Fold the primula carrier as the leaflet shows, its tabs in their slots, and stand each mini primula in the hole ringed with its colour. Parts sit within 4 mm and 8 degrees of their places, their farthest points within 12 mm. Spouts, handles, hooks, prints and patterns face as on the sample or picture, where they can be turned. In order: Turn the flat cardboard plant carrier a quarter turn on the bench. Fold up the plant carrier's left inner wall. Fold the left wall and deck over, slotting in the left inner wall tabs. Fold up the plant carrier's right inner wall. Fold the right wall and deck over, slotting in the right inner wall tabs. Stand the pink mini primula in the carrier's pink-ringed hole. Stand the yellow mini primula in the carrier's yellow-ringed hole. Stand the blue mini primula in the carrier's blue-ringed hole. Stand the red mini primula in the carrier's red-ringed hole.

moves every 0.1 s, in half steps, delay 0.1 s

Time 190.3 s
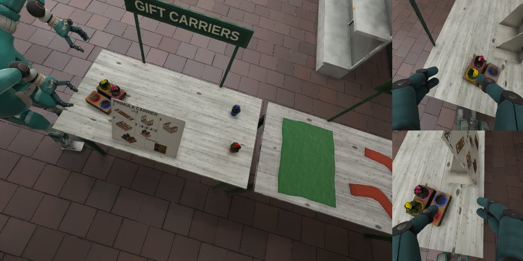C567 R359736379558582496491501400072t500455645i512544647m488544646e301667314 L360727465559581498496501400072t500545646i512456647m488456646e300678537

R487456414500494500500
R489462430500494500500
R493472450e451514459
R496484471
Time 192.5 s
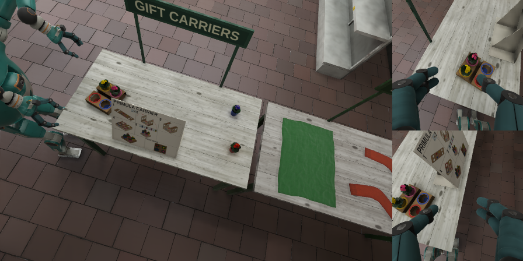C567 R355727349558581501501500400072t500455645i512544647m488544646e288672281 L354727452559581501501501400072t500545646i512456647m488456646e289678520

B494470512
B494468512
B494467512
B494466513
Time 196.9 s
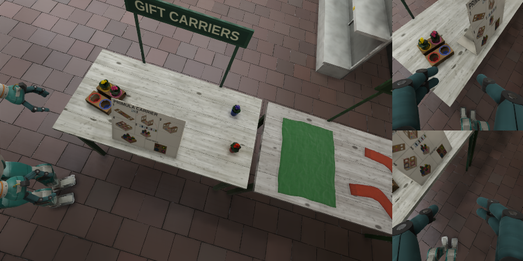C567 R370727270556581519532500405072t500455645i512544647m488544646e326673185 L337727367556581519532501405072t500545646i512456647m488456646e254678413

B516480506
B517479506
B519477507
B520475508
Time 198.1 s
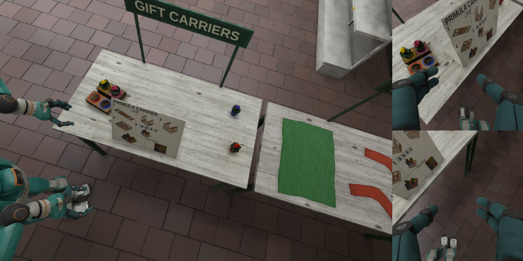C567 R411727255554581523539500408072t500455645i512544647m488544646e375672166 L371727349554581523539501408072t500545646i512456647m488456646e286678388

B529465511
B530464511
B531462511
B531461511
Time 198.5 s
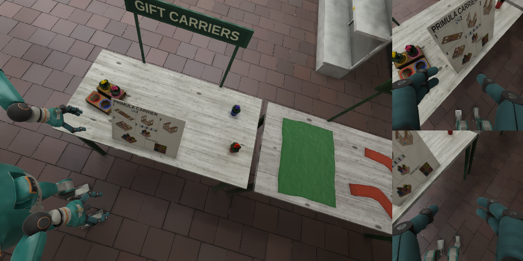C567 R430727249553581525542500409072t500455645i512544647m488544646e397672160 L387727343553581525542500409072t500545646i512456647m488456646e300678378

B531462512
B531461512
B531461512
B532460512
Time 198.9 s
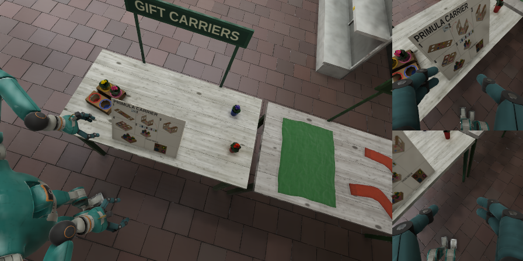C567 R450727244552581526545500411072t500455645i512544647m488544646e420672153 L403727336552581527545500411072t500545646i512456647m488456646e315678368

B532461511
B532460511
B532461512
B532461512
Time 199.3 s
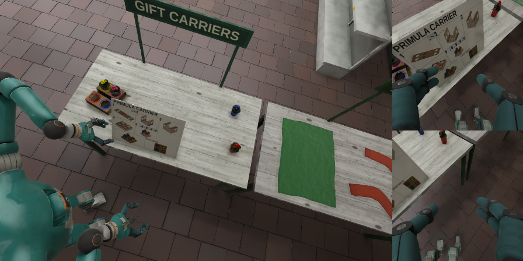C567 R468727240551581528548500412072t500455645i512544647m488544646e438672149 L419727330551581529548501412072t500545646i512456647m488456646e327678361

B532461512
B531461512
B531462511
B530462511
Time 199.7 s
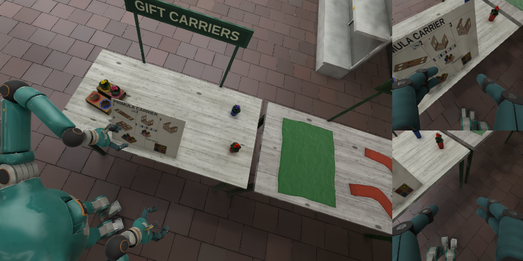C567 R491727236550581530552500414072t500455645i512544647m488544646e467672143 L438727324550581531552501414072t500545646i512456647m488456646e347678350

B530463511
B530463511
B529464511
B528465511
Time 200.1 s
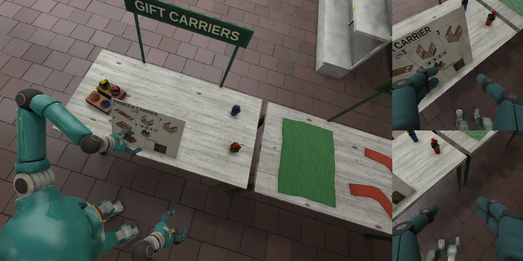C567 R508727233549581532554500416072t500455645i512544647m488544646e484672141 L452727320549581532554501416072t500545646i512456647m488456646e359678344

B527466510
B526468509
B525469509
B524470509
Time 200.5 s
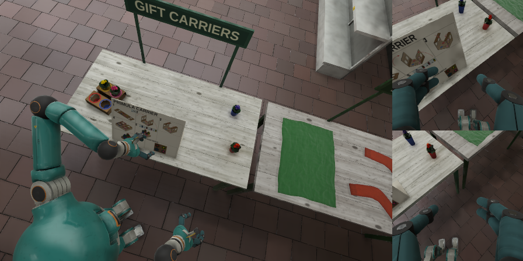C567 R527727231548581533557500418072t500455645i512544647m488544646e509672137 L468727316548581534557501418072t500545646i512456647m488456646e377678336

B523471509
B522473508
B521474508
B520475508
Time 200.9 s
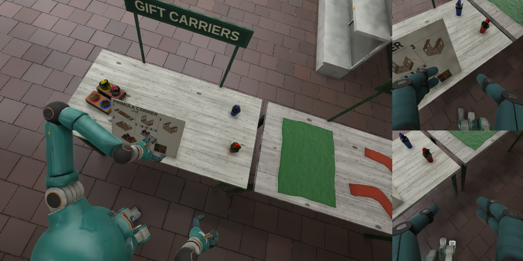C567 R541727230547581535559500419072t500455645i512544647m488544646e526672136 L481727313547581535559501419072t500545646i512456647m488456646e388678331

B519477507
B517479506
B515481505
B514482505
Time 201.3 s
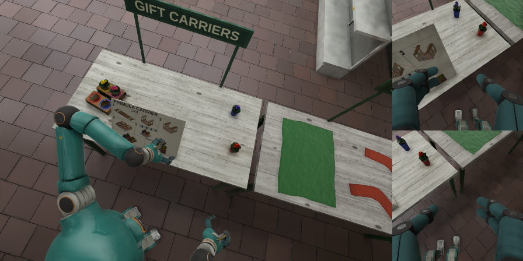C567 R553727229546581536561500421072t500455645i512544647m488544646e540673135 L491727311546581536561501421072t500545646i512456647m488456646e398678327

B513484505
B511486505
B510488504
B508490503
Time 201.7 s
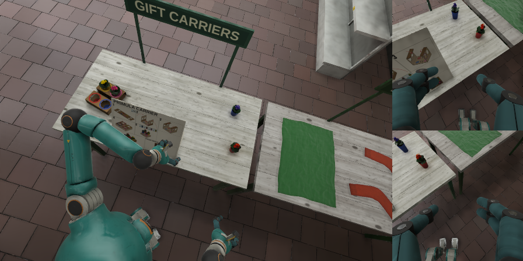C567 R560727229546581536562500421072t500455645i512544647m488544646e547673134 L497727310546581537562501421072t500545646i512456647m488456646e403678325

B507492502
B505493502
B503495501
B502497501
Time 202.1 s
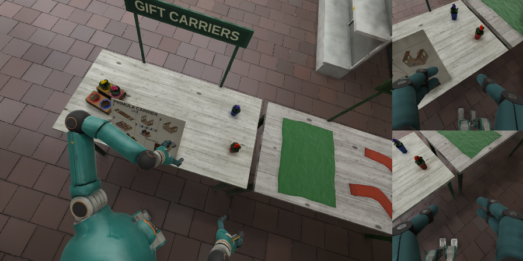C567 R564727229546581536562500422072t500455645i512544647m488544646e552672134 L500727309546581537562501422072t500545646i512456647m488456646e407678324

hold
B505497502
B512492504
B519487507
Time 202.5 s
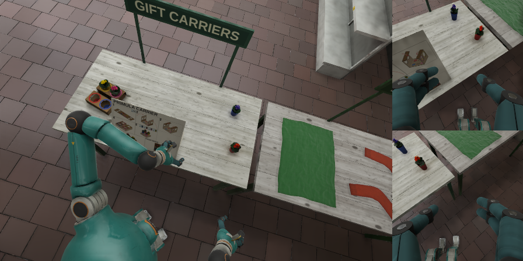C567 R566726230546581537563500422072t500455645i512544647m488544646e556672135 L501727310546581537563500422072t500545646i512456647m488456646e409678323

B525483509
B531479511
B537475514
B542472516
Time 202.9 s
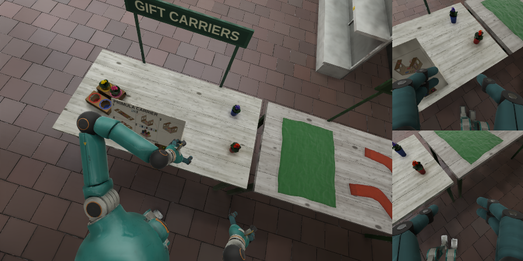C567 R579727234545581538565500424072t500455645i512544647m488544646e568673138 L512727312545581539565500424072t500545646i512456647m488456646e417678323

B546470517
B548468518
B550466519
B553465520
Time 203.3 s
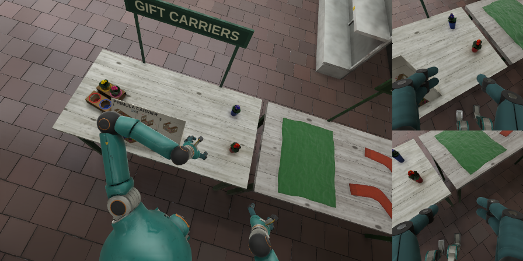C567 R605727246542581541570500428072t500455645i512544647m488544646e603672150 L533727319542581541570500428072t500545646i512456647m488456646e440678325

B554465520
B554464520
B552465519
B551466519
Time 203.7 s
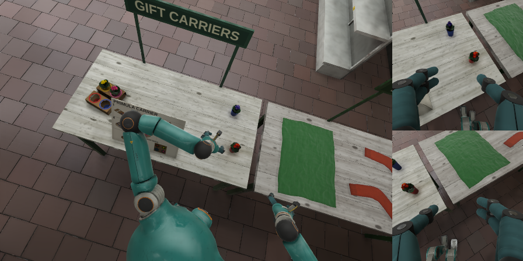C567 R627727257540581543573500432072t500455645i512544647m488544646e626672160 L552727327540581543573501432072t500545646i512456647m488456646e455678326

B548468518
B544471516
B539474515
B534477513
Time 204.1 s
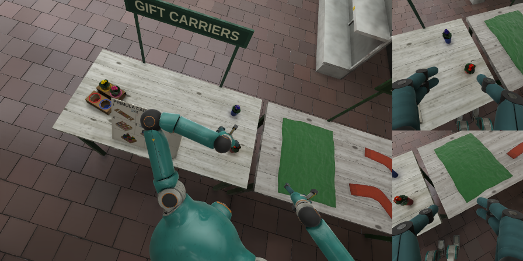C567 R649727269537581545577500436072t500455645i512544647m488544646e654672173 L570727335537581546577501436072t500545646i512456647m488456646e474678329

B529480511
B524484509
B517489506
B510493504
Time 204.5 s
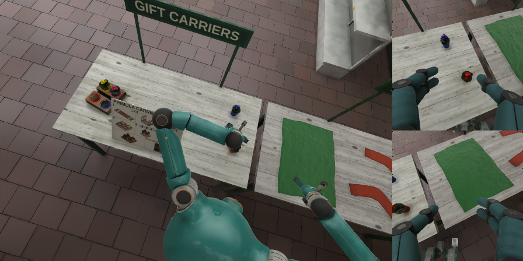C567 R662727278536581546579500439072t500455645i512544647m488544646e673673183 L581727341535581547579501439072t500545646i512456647m488456646e487678332

hold
hold
hold
hold
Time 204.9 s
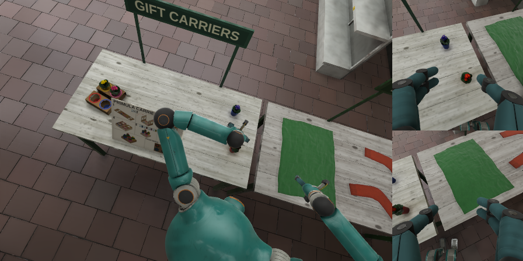C567 R662727278536581546579500439072t500455645i512544647m488544646e674672183 L580727340536581547579501439072t500545646i512456647m488456646e487678332

hold
hold
hold
L500502500
L505512509500496500500
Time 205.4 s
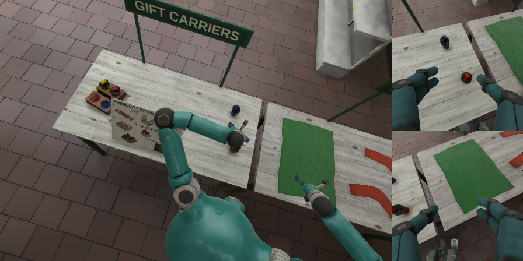C567 R662727278536581546579500439072t500455645i512544647m488544646e674672183 L581727341536581547579501439072t500545646i512456647m488456646e487678332

L511526519500490500500
L520546532503484499500
L528562544503478499500
L532574550503474499500
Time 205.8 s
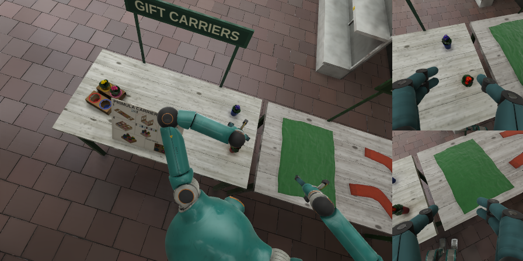C567 R662727278536581546579500439072t500455645i512544647m488544646e674672183 L583733345532580550583501445072t500545646i512456647m488456646e492679335

L534578554503472499500e570520524
L534578554503472499500e571524523
L533576553503472499500e573534519
L532578555503472499500e571540518
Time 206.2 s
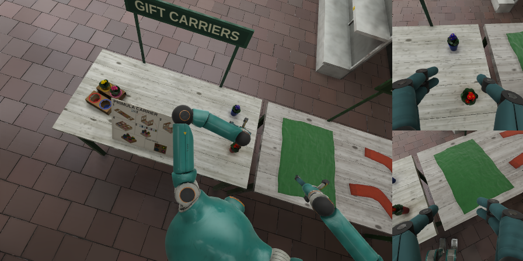C567 R662727278536581546579500439072t500455645i512544647m488544646e674673183 L592752358520580557594501466072t500545646i512456647m488456646e511686341

L533576556504472497500e574540513
L533572553504474497500
L529568547503476499500
L521550534503482499500
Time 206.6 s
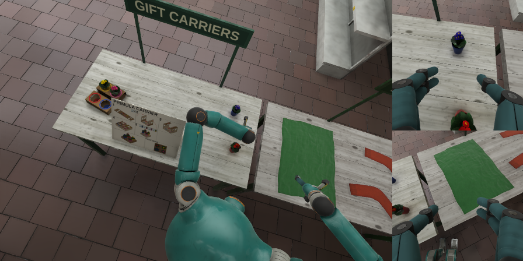C567 R662727278536581546579500439072t500455645i512544647m488544646e674672183 L599769370508578562599500487072t500545646i512456647m488456646e526696343

L514530522503488499500
L506514512
hold
L500500500
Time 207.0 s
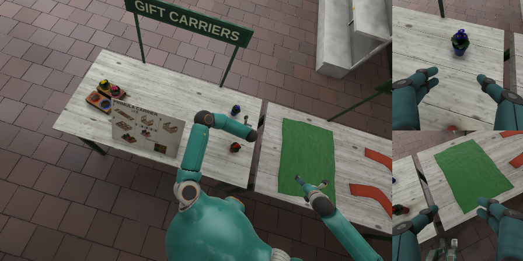C567 R662727278536581546579500439072t500455645i512544647m488544646e674672183 L601774374503578563600500494072t500545646i512456647m488456646e530699343

hold
L501502503t500501500i500499500m500499500
L502506514
L503512530
L504520553
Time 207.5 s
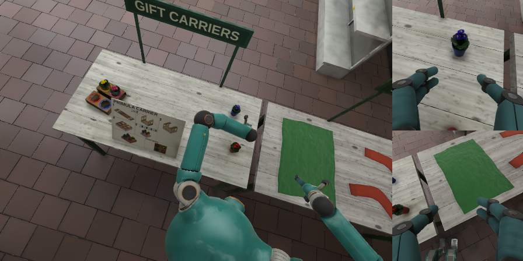C567 R662727278536581546579500439072t500455645i512544647m488544646e674672183 L602776376503578563600500494073t500546646i512455647m488455646e531701343

L506526571
L509534584
L509538588
L504540581
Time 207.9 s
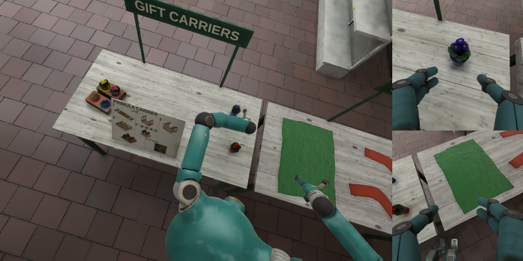C567 R662727278536581546579500439072t500455645i512544647m488544646e674672183 L604782393503578563600500494074t500546646i512455647m488455646e534708344

L502538570
L503528550
L502518534
L501508516
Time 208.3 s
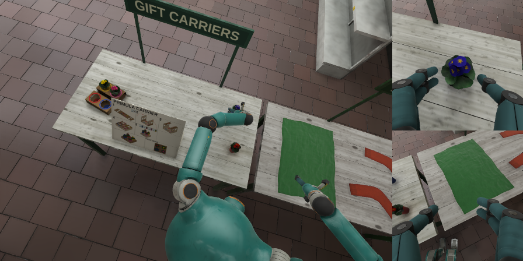C567 R662727278536581546579500439072t500455645i512544647m488544646e674672183 L605789406504578562600500494074t500546646i512455647m488455646e538716343

hold
hold
hold
L499492488
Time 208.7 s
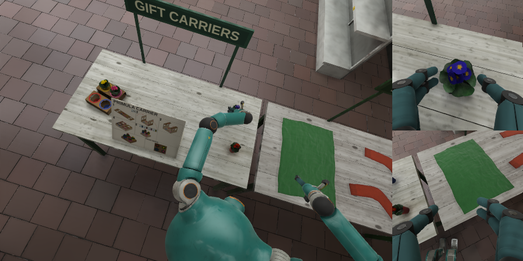C567 R662727278536581546579500439072t500455645i512544647m488544646e674672183 L605790407504578563600500494074t500546646i512455647m488455646e539716343

L498482471
L498470448e483460503
L498464430
L502462417
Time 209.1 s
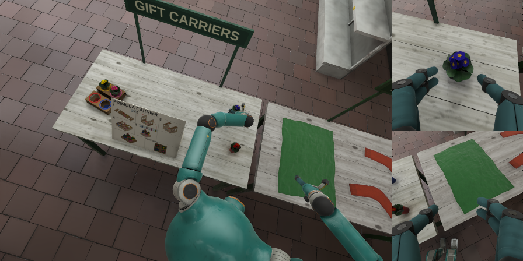C567 R662727278536581546579500439072t500455645i512544647m488544646e674672183 L604784397504578563600500494074t500546646i512455647m488455646e535709344

L504466411
L507468410
L505474418498498499500
L505482438
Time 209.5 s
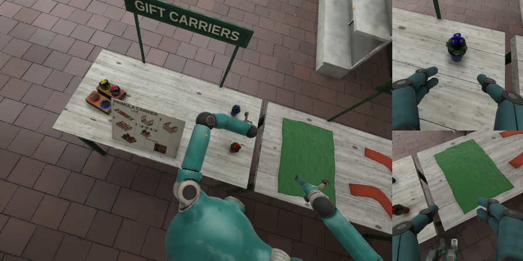C567 R662727278536581546579500439072t500455645i512544647m488544646e674672183 L605778380504578563600500494074t500546646i512455647m488455646e533703343

L504488460
L501494478
L501498494
hold
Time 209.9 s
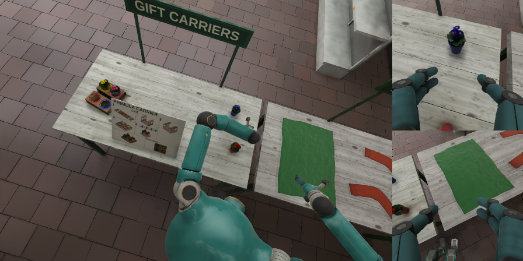C567 R662727278536581546579500439072t500455645i512544647m488544646e674672183 L605775372504578563600500495074t500546646i512455647m488455646e534700343

hold
L499506515
L497512534
L495518557
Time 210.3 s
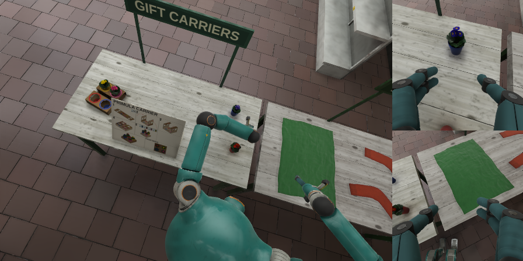C567 R662727278536581546579500439072t500455645i512544647m488544646e674672183 L605777375504578563600500495074t500546646i512455647m488455646e533702343

L494524579502502501500e503518504
L494530592
L497532591
L497538585
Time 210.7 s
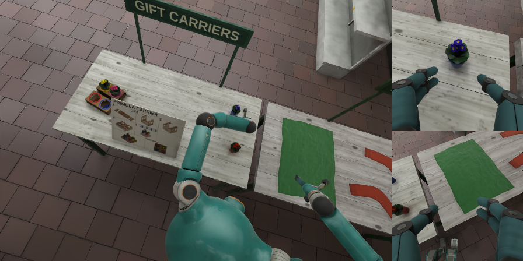C567 R662727278536581546579500439072t500455645i512544647m488544646e674672183 L604783394504578563600500494074t500546646i512455647m488455646e534708344

L501538573
L501530554
L502520534
L500508518502500501500
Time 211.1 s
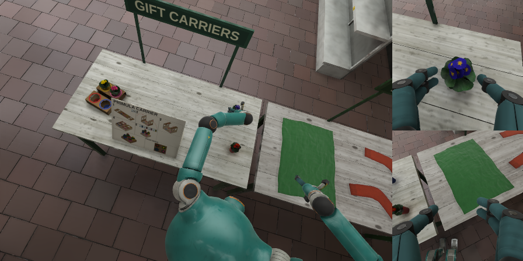C567 R662727278536581546579500439072t500455645i512544647m488544646e674672183 L605790407504578563600500494074t500546646i512455647m488455646e538715343

hold
L500500500
hold
Lt500496500i500504500m500504500
Lt500489499i500512500m500512500
Lt500489499i500512500m500512500
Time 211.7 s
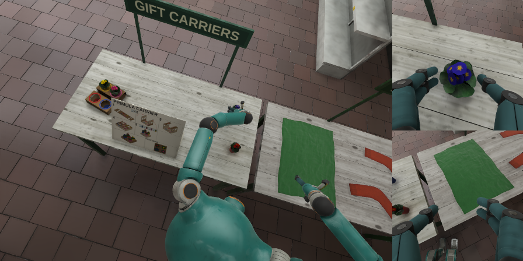C567 R662727278536581546579500439072t500455645i512544647m488544646e674672183 L605790408504577563600500494070t500544646i512457647m488457646e539716343

Lt500488500i500512500m500512500
Lt500498500i500501500m500501500
Lt500496499i500502499m500501499
Lt500492498i500505499m500504499
